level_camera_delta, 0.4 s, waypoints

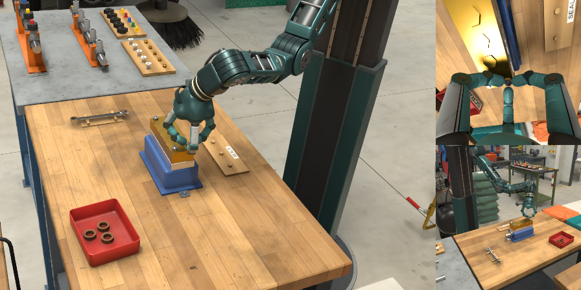R -8 688 1019, -4 100 2, 93 4 -36, 15, tips 0 -17 136, 14 8 137, -13 8 137. Base. Camera 807, 5 55 83, 100 -9 0

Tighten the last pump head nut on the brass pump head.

R499500502500393501501t500501500i500500500m499500500 B500500500
